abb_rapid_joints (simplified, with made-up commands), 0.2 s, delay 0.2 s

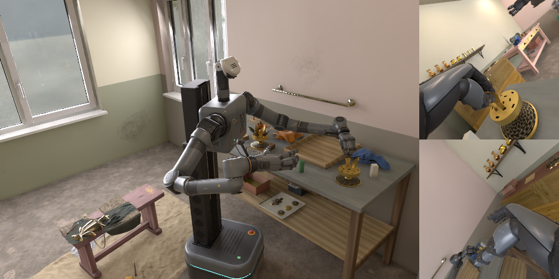R joints -22 51 36 111 -50 55 -154, 440 -343 365, 20 98 -6, 98 -20 -2, 96, tips 17 -10 123, 28 100 125, 6 105 125, -18 104 121. L joints 35 38 -18 59 -65 65 95, 666 168 133, 25 -52 -82, -29 77 -57, 0, tips 17 -39 123, 24 -54 124, 6 -53 124, -14 -42 56. Torso joints 574. Base. Camera 692 -1453 933, -42 81 -41, 90 43 -7
T_ROB_R: MoveAbsJ [-21.9,50.7,35.9,111.4,-50.2,55.5,-154.2], v10, fine, tool0;
T_ROB_R: g_MoveTo 96.0;
T_ROB_R: Set_thumb [16.7,-10.4,122.6];
T_ROB_R: Set_index [28.4,99.7,125.5];
T_ROB_R: Set_middle [5.6,104.7,124.9];
T_ROB_R: Set_ring [-17.7,104.3,121.1];
T_ROB_L: MoveAbsJ [35.3,38.5,-17.9,59.3,-65.2,64.8,95.3], v10, fine, tool0;
T_ROB_L: g_MoveTo 0.0;
T_ROB_L: Set_thumb [16.7,-39.1,122.6];
T_ROB_L: Set_index [24.1,-53.8,124.1];
T_ROB_L: Set_middle [5.6,-53.0,123.9];
T_ROB_L: Set_ring [-13.5,-42.4,56.5];
Set_torso [573.8];
Set_base [0.0,0.0,0.0];

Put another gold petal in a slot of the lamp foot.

T_ROB_R: MoveAbsJ [-21.8,50.8,35.7,111.3,-50.2,55.4,-154.2], v10, fine, tool0;
T_ROB_R: Set_thumb [16.9,-11.1,122.1];
T_ROB_R: Set_index [28.7,104.1,123.8];
T_ROB_R: Set_ring [-18.0,104.8,121.1];
T_ROB_L: MoveAbsJ [35.3,37.7,-18.3,57.7,-65.0,64.8,93.9], v40, fine, tool0;
T_ROB_L: Set_thumb [19.8,-61.6,112.6];
T_ROB_L: Set_index [23.1,-41.1,118.3];
T_ROB_L: Set_middle [5.6,-42.1,118.0];
T_ROB_L: Set_ring [-13.3,-41.6,56.9];
